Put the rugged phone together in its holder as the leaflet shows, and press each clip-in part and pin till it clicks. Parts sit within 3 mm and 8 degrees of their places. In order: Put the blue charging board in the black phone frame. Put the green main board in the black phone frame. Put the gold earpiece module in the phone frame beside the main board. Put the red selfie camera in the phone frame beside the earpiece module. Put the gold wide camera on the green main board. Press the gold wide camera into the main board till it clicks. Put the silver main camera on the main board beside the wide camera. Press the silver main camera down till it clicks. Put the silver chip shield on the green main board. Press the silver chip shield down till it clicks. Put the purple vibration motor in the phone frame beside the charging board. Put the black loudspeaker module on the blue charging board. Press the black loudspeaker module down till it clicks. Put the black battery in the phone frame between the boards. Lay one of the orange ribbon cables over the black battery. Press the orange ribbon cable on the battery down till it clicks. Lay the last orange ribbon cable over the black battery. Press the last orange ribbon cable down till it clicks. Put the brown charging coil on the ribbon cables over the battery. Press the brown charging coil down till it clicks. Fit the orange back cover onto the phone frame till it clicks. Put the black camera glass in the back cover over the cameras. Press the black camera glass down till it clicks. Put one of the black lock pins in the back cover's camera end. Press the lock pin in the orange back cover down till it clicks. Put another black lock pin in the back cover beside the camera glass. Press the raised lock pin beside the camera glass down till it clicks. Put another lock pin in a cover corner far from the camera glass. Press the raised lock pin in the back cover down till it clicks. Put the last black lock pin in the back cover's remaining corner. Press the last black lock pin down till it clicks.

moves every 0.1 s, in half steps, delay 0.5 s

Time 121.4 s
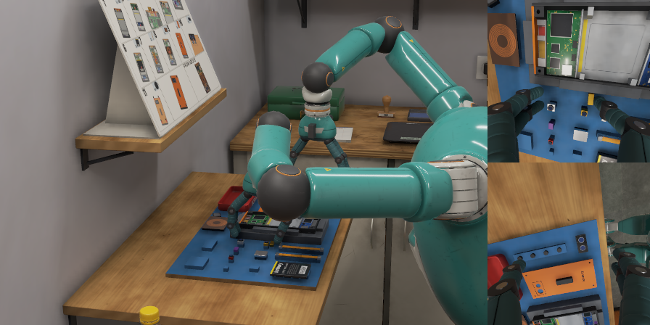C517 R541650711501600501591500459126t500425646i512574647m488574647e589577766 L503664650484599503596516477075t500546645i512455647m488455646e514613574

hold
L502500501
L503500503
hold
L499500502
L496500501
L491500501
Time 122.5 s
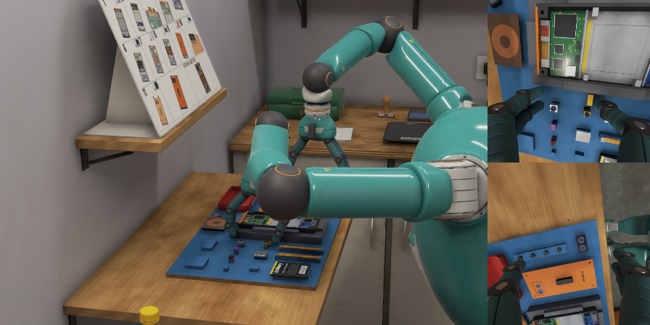C517 R541650711501600501591500459126t500425646i512574647m488574647e589577766 L502664651484599503596516477075t500546645i512455647m488455646e514613574

L498500499
L500500500
L502496501
L504492499
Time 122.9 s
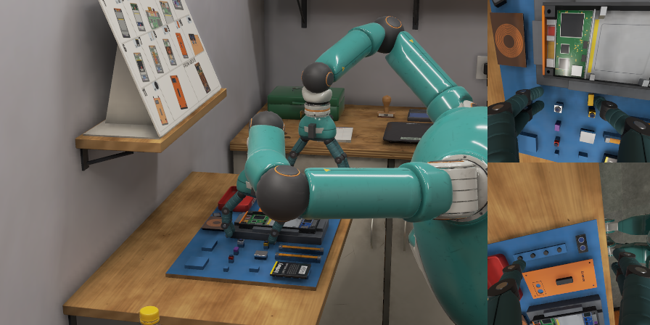C517 R541650711501600501591500459126t500425646i512574647m488574647e589577766 L500664651485599503596515477075t500546645i512455647m488455646e514613575

L506490500
L506490500
hold
hold
L500498500
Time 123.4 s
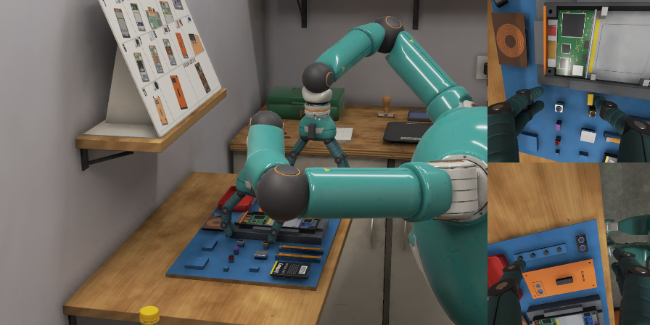C517 R541650711501600501591500459126t500425646i512574647m488574647e589577766 L501663651485599503596515477075t500546645i512455647m488455646e514613574

hold
hold
hold
L500498500t500494494i500508491m500509491
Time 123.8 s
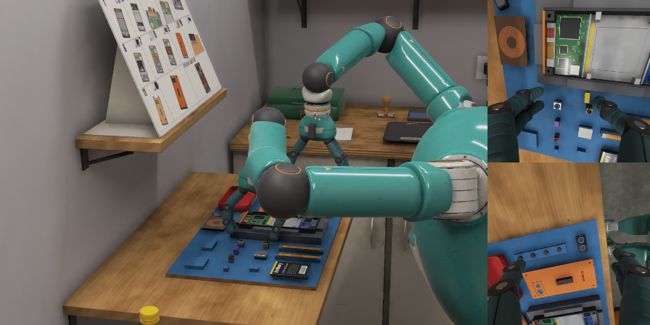C517 R541650711501600501591500459126t500425646i512574647m488574647e589577766 L502662651485599503596515477075t500546645i512455647m488455646e514612574

L503494499500498500500t500489489i500512486m500512486
L507490498501496498500t500488485i500512486m500512486
L509490497500494494500t500490490i500510492m500510492
L512492495499492491500t500493494i500510496m500510496
L514496496499490491500i500509499m500510499
L514500496499490491500t500497499i500513499m500512499
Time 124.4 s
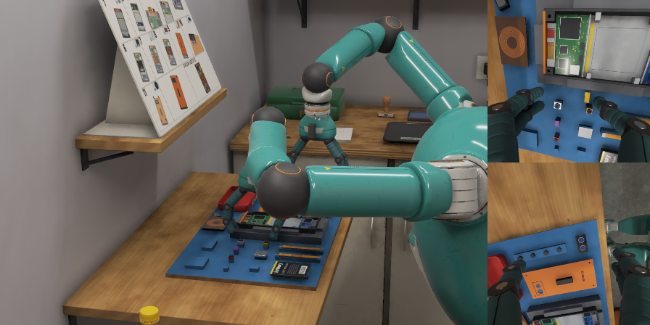C517 R541650711501600501591500459126t500425646i512574647m488574647e589577766 L502661651485599503596515477065t500542642i512461642m488461642e514612574

L514504496499490491500t500495500i500510500m500505500
L512510495498490493500t500490501i500505500m500505500
L512512495498492493500t500498500m500501500e501500498
L509514497500494494500t500493496i500505497m500507497e501502496
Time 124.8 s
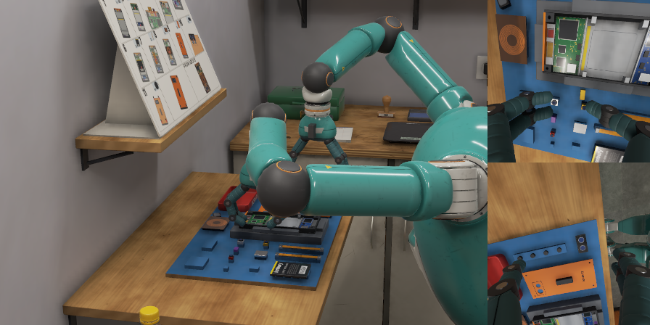C517 R541650711501600501591500459126t500425646i512574647m488574647e589577766 L504659650490599502598510483036t500529629i512475631m488476631e514611574

L504514499t500497500i500502500m500503500e501504498
L503514499t500496501
L500510500500498500500t500497502
L500512500t500495498i500504499m500504499
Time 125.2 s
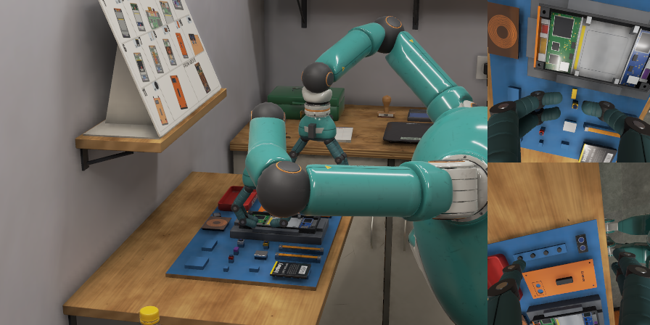C517 R541650711501600501591500459126t500425646i512574647m488574647e590577766 L507661649496600500599504490022t500522630i512484631m488483630e514612574

L500512500t500489494i500509496m500509496
L500510500t500499500i500499500m500499500
L500506500
hold
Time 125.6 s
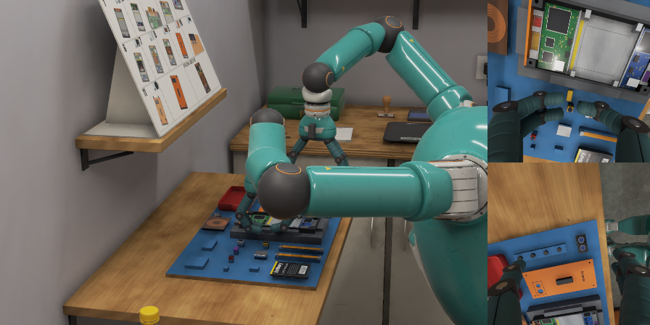C517 R541650711501600501591500459126t500425646i512574647m488574647e589577766 L508663649497600500600503492016t500518629i512486630m488486630e514613574

hold
L500500500t500501501m500499501
hold
hold
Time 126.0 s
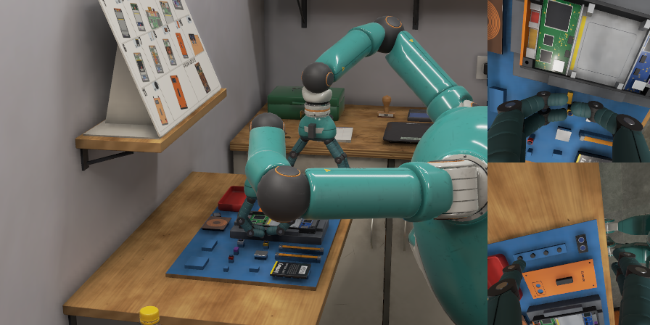C517 R541651711501600501591500459126t500425646i512574647m488574647e589577766 L508666649497600500600503493006t500512627i512490629m488490629e514614574

L500504500498502499500
L500510500
L499512502500502500500
L499512502500502500500
L500510500
L500508500
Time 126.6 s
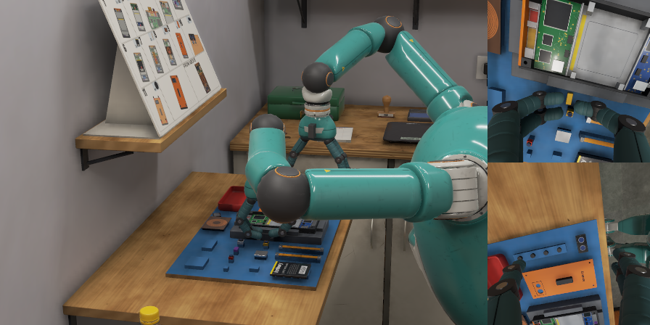C517 R541650711501600501591500459126t500425646i512574647m488574647e589577766 L508666649497600500600503492013t500516630i512486630m488486631e514614574

L500506500
L500504500
hold
Lt500495500i500504501m500504500
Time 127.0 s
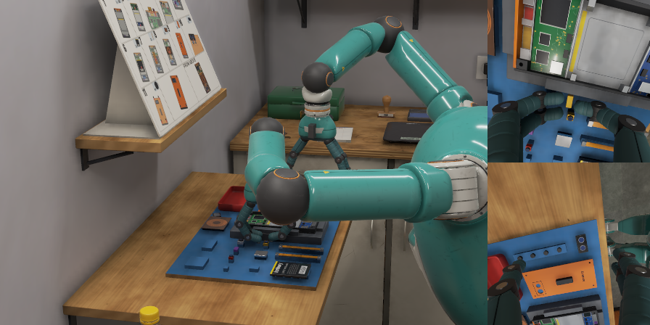C517 R541650711501600501591500459126t500425646i512574647m488574647e589577766 L508668649497600499600503491013t500516630i512486630m488486631e514615574

Lm500505500
Lt500495500i500505500m500505500
Lt500496500i500506500m500505500
Lt500501500i500503500m500501500
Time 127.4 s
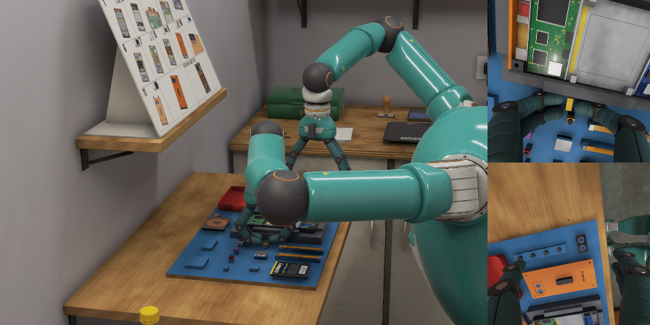C517 R541650711501600501591500459126t500425646i512574647m488574647e589577766 L508670649497600499600502491013t500515630i512486630m488486631e513616574

Lt500499498i500501498m500502498
Lt500498497i500502497m500502498
Li500501498
Lt500496498i500503499m500503499
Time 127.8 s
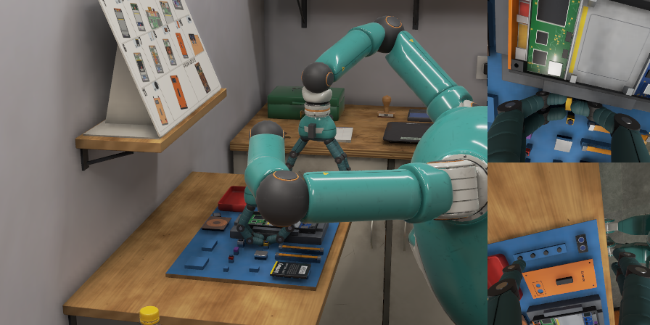C517 R541650711501600501591500459126t500425646i512574647m488574647e589577766 L508669649497600499600503491004t500511630i512491632m488490631e514616574

hold
hold
L500498500
L500492500
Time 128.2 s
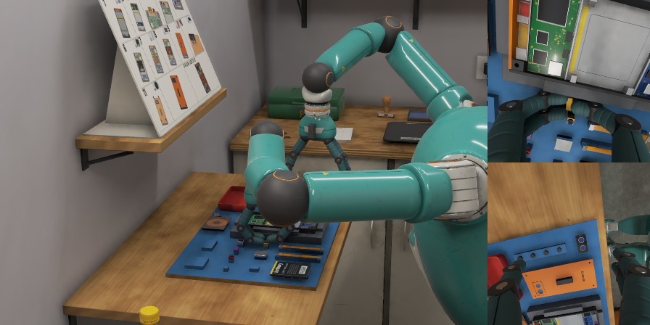C517 R541651711501600501591500459126t500425646i512574647m488574647e589577766 L508669649497600499600502491004t500511629i512491630m488491630e513616574

L500486500
L500480500
L500476500
L499472502
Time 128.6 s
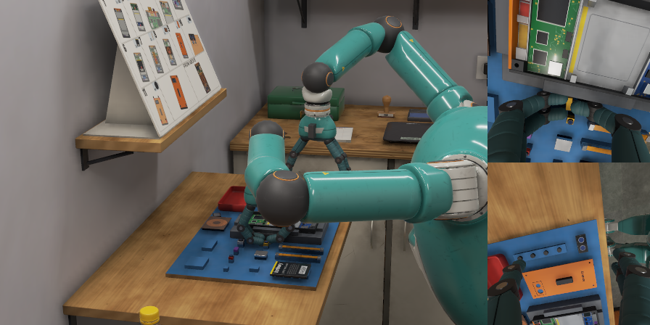C517 R541650711501600501591500459126t500425646i512574647m488574647e589577766 L508669649497600499600502491003t500511629i512491631m488491631e514616574

L498468508499502502500
L492468518501506504500
L481472540503510511500
L473480559505512518500
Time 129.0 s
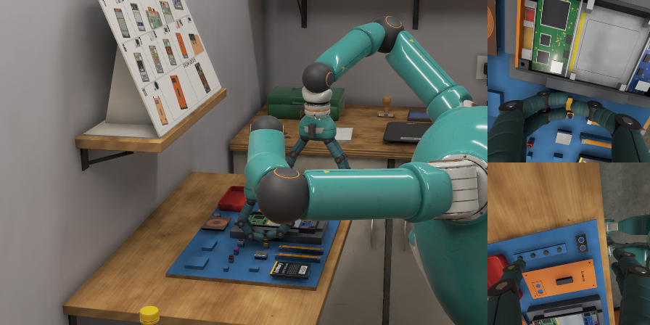C517 R541650711501600501591500459126t500425646i512574647m488574647e589577766 L508665649497600499600503491003t500511629i512491631m488491631e514614574

L470490568504514520500
L471498566504516520500
L474504555503514518500
L482510538502508513500
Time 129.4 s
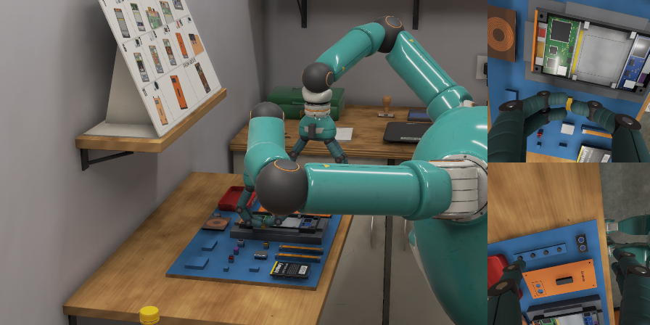C517 R541650711501600501591500459126t500425646i512574647m488574647e589577766 L505658655491600501599509486003t500511629i512491631m488491631e513611579

L491514520502504507500
L498514506
L500510500
L501506498
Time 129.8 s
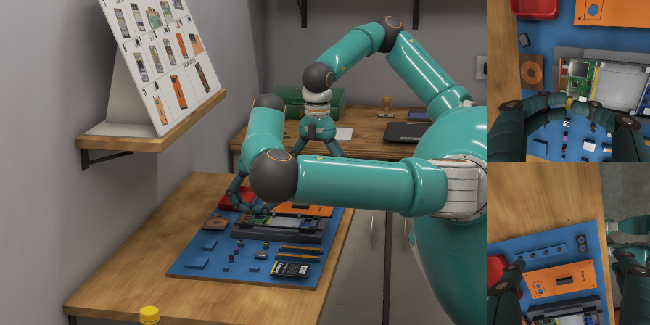C517 R541650711501600501591500459126t500425646i512574647m488574647e589577766 L499658668479598505595522476003t500511629i512491631m488491631e510611590

L500504500
hold
L500500500
hold
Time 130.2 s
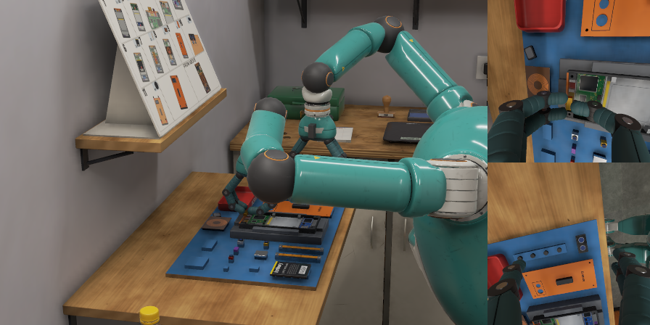C517 R541650711501600501591500459126t500425646i512574647m488574647e589577766 L498660670477597506594524475003t500511629i512491631m488491631e510612592

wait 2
L501504498499500502500
L501508498e501496498
L500510500
L500506500
hold
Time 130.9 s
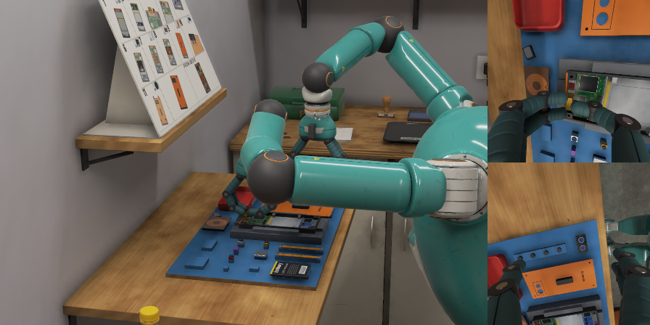C517 R541650711501600501591500459126t500425646i512574647m488574647e589577766 L498661670477597506594524475003t500511629i512491631m488491631e510612592

hold
hold
hold
hold
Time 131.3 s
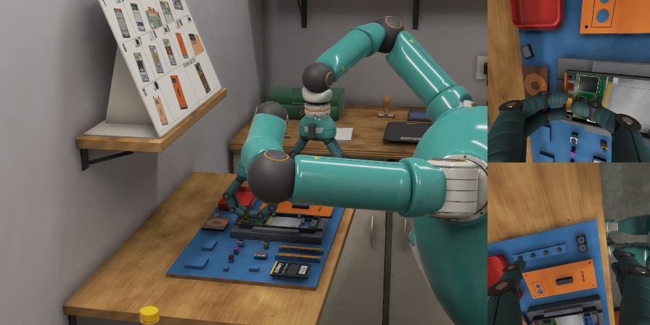C517 R541650711501600501591500459126t500425646i512574647m488574647e589577766 L498662670476597505594525475003t500511629i512491631m488491631e510612591

L500502500
L497502501
L497502501
hold
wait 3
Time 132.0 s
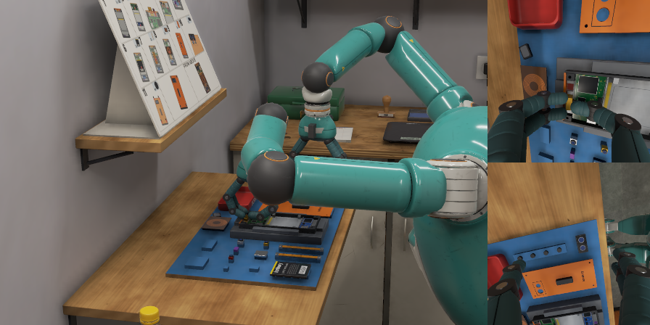C517 R541650711501600501591500459126t500425646i512574647m488574647e589577766 L498663670476597505594525475003t500511629i512491631m488491631e510612591

Lt500498499i500502499m500502499
Lt500499500i500501500m500501500
Lt500502500i500498500m500498500
Lt500503500i500497500m500497500
Lt500504500i500495500m500495500
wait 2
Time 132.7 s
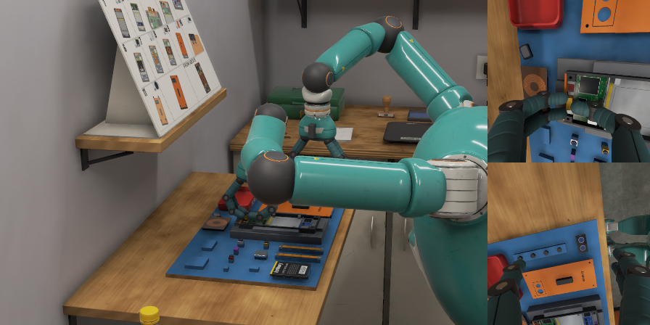C517 R541650711501600501591500459126t500425646i512574647m488574647e589577766 L498663670476597505594525475004t500511629i512491631m488491631e510612591

hold
hold
hold
hold
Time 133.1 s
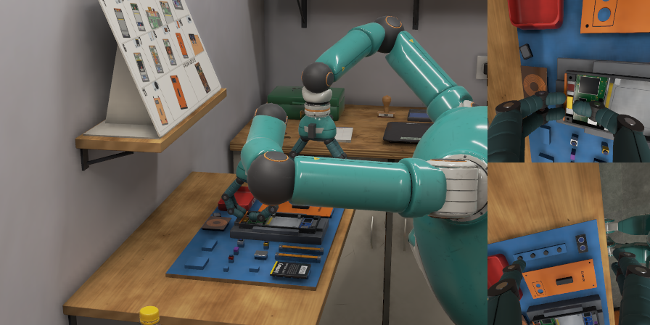C517 R541650711501600501591500459126t500425646i512574647m488574647e589577766 L498663670476597505594525475012t500515629i512486631m488486631e510612591

hold
L499484485499500497500
L494470465500500494500
L487468435499500489500
R500500500 L480476410496500486500
L478486390495500482500
L476496383496500480500
L477510388495500482500
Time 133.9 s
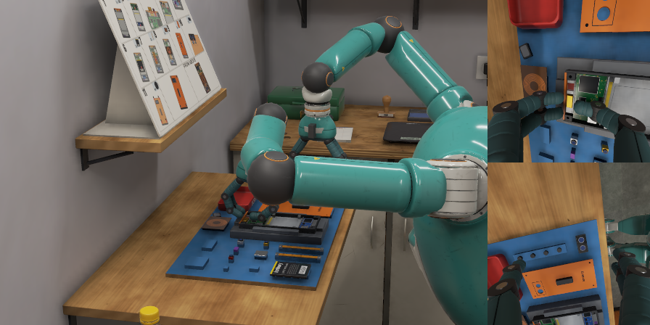C517 R541651711501600501591500459126t500425646i512574647m488574647e589577766 L497660666478597505594523475013t500515629i512486631m488486631e511611588

L480518399495500484500
L486528426495500488500e523504455
L490532453496500492500e515506471
L494526479e506506489
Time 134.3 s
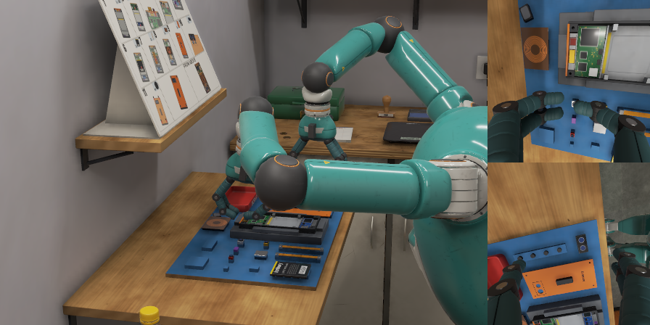C517 R541651711501600501591500459126t500425646i512574647m488574647e590577766 L493656644490599503596510475013t500515629i512486631m488486631e516610570

L497516495500500500500
L500514500
L500506500
hold
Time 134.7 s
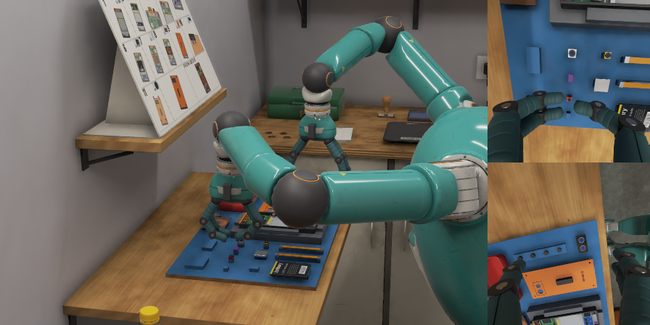C517 R541651711501600501591500459126t500425646i512574647m488574647e590578766 L490662627500600500597500474013t500515629i512486631m488486631e521612559

hold
hold
hold
hold
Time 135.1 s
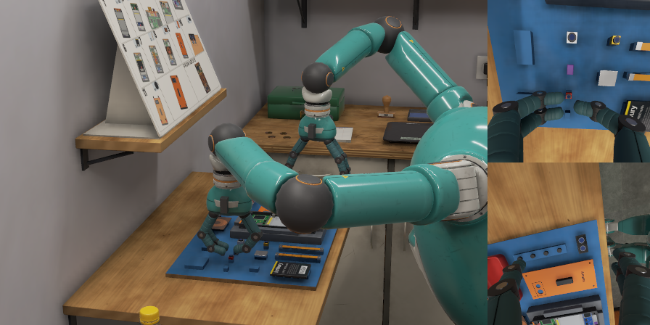C517 R541651711501600501591500459126t500425646i512574647m488574647e590577766 L490665627500600500597500474013t500515629i512486631m488486631e521612558

L498504499500504500500
L498508499501506498500
L498510499501504498500
L500510500500502500500
L500508500
L500506500
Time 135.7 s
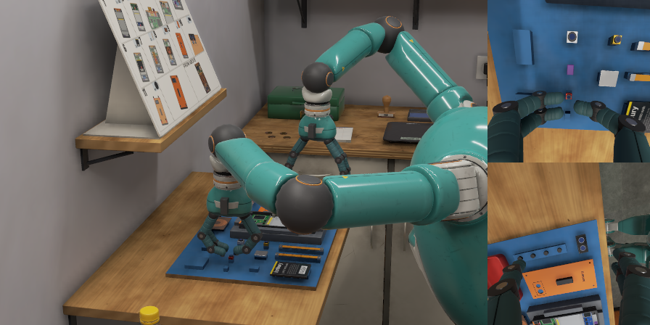C517 R541650711501600501591500459126t500425646i512574647m488574647e590577766 L490665626500600500596500473013t500515629i512486631m488486631e521613558

hold
hold
Lt500495500i500505500m500504500
Lt500494500m500505500
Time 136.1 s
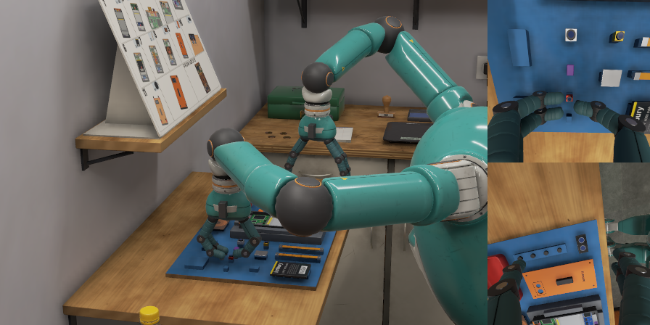C517 R541650711501600501591500459126t500425646i512574647m488574647e590577766 L489667627500600500596500471013t500515629i512486631m488486631e521614558

Li500505500m500505500
Lt500496500i500506500m500505500
Lt500501500i500501500m500505500
Lt500500499i500502498m500501499
Lt500498498i500503498m500501499
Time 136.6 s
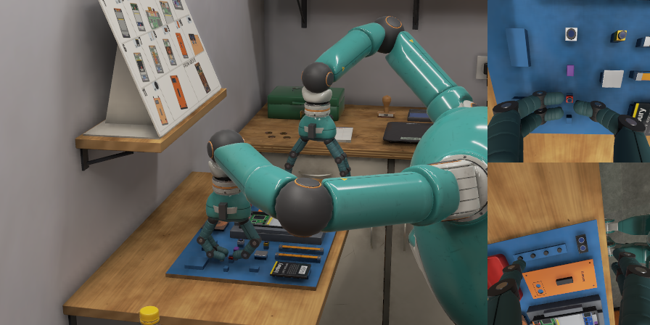C517 R541650711501600501591500459126t500425646i512574647m488574647e590577766 L489667627500600500596500471008t500513629i512488631m488487631e521614558

Lt500496497i500504497m500501498
Li500504498
hold
Lm500501500
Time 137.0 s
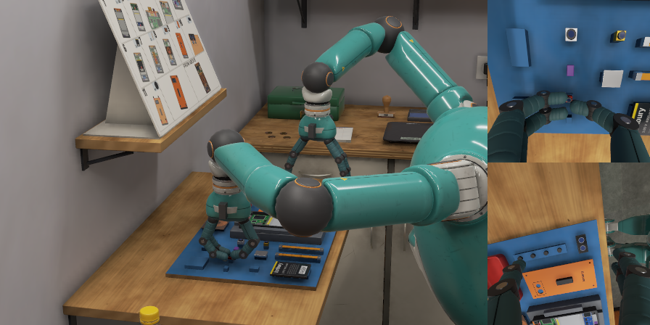C517 R541651711501600501591500459126t500425646i512574647m488574647e590577766 L489667627500600500596500471002t500511630i512490631m488493631e521614558

hold
hold
L500496500
L500490500
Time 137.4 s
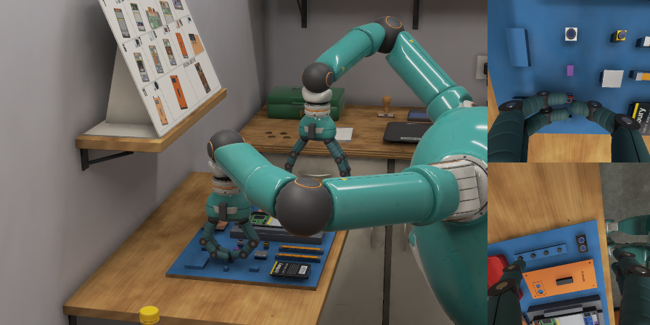C517 R541651711501600501591500459126t500425646i512574647m488574647e590577766 L489667627500600500596500471002t500510629i512490631m488494629e521614558

L502476507
L504464520501498503500
L511460545502494507500
L516462570503490511500
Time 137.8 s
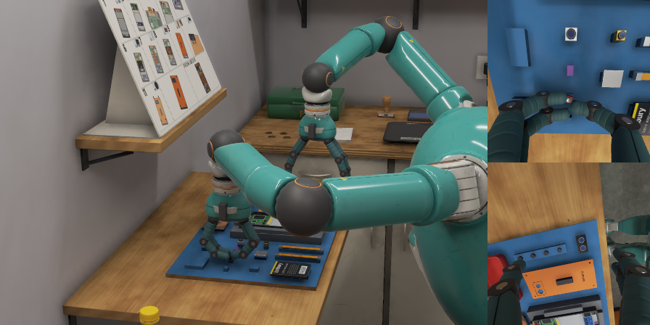C517 R541651711501600501591500459126t500425646i512574647m488574647e590577766 L489667627500600500596500471001t500510629i512490631m488495629e521614558

L520470590504488514500
L523480600504488514500
L524490602504486514500t500497499i500506497e473488579
L524496602506486514500
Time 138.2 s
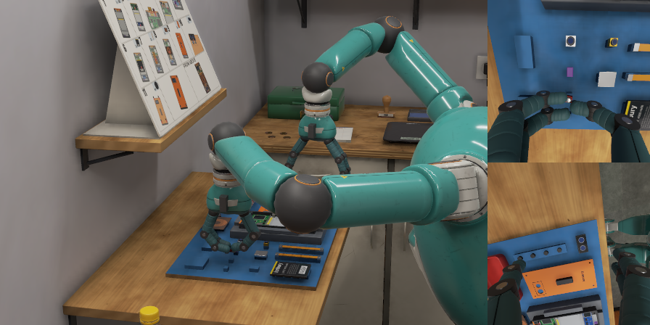C517 R541650711501600501591500459126t500425646i512574647m488574647e590577766 L491661631498600501596502473001t500510629i512490632m488495629e520611561

L522502597506488514500
L520510588505488512500
L516514568505490510500
L511518545504494508500
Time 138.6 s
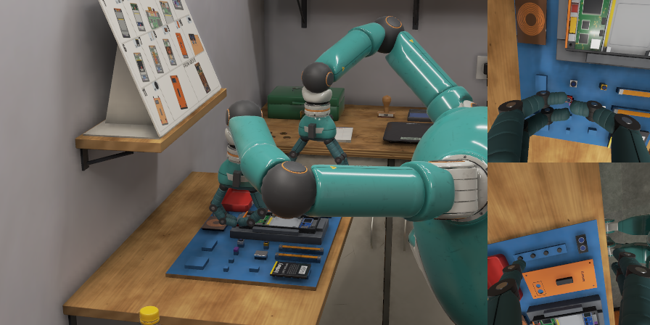C517 R541651711501600501591500459126t500425646i512574647m488574647e589577766 L494656649489599502598511481001t500510629i512490632m488495629e514609577

L503518522
L500516506
L500512500
hold
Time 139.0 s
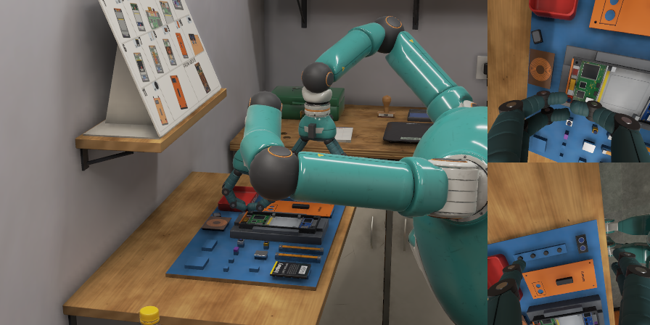C517 R541651711501600501591500459126t500425646i512574647m488574647e590577766 L499657671478597504597522492001t500511630i512490632m488495629e510609593

hold
hold
hold
hold
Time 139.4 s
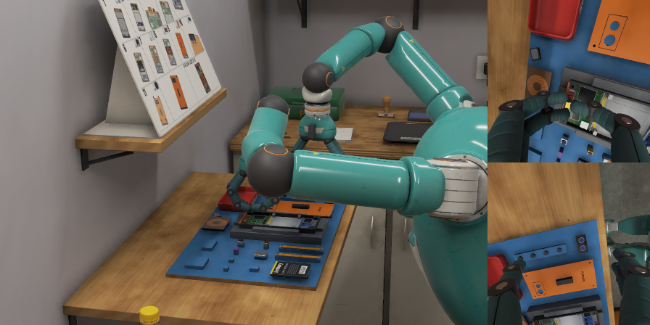C517 R541651711501600501591500459126t500425646i512574647m488574647e590577766 L500661673476597505597524493001t500511630i512490631m488495629e510611596

hold
L500506500
L501510498
L501510498502502501500
L500506500
L500504500500500500500
hold
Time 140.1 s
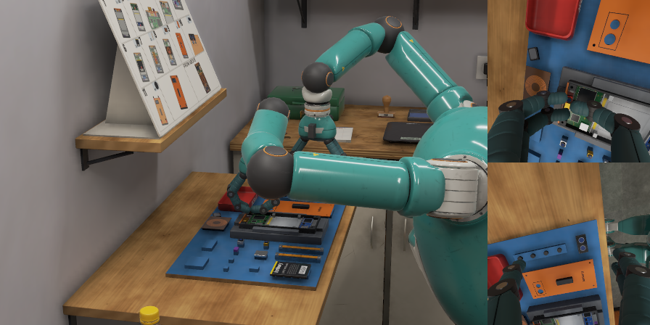C517 R541650711501600501591500459126t500425646i512574647m488574647e590577766 L500661673476597505597524493001t500511630i512490631m488495629e510611595

hold
hold
hold
L500498500
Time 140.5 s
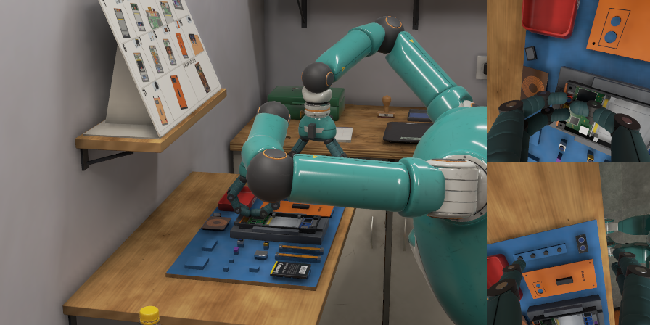C517 R541650711501600501591500459126t500425646i512574647m488574647e590577766 L500663673476597506597524492001t500511630i512490631m488495629e510612595

hold
L497500501
hold
hold
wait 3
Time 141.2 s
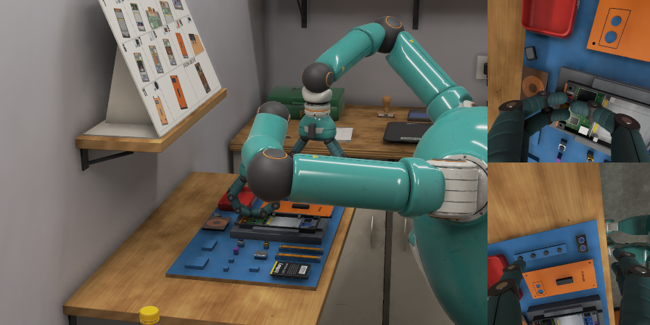C517 R541650711501600501591500459126t500425646i512574647m488574647e590577766 L500663673476597506597524492001t500511630i512490631m488495629e510612595

hold
L500502500
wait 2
Li500504498
Lt500499499i500502499
Lt500501500i500499500m500499500
